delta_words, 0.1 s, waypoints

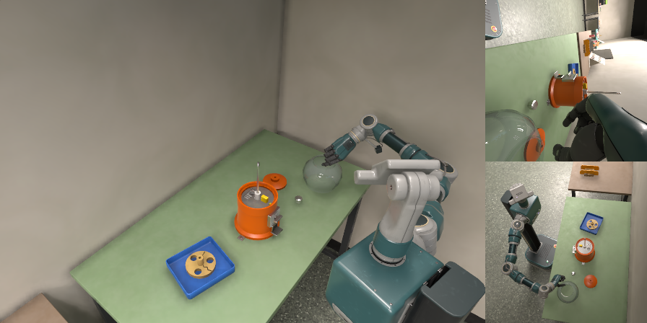R 341 880 1136, -59 74 33, -50 -1 -87, 18, tips 15 24 125, 15 70 126, 7 44 74, -10 41 66, -22 39 59. Base. Camera 1910, -1 61 79, 100 1 0

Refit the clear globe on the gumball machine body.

R right 12 down 3 away 7 tipnear 1 ccw 1 tipright 2 close 1t500501499i500500500m500500500r500500500l500500500 B500500501
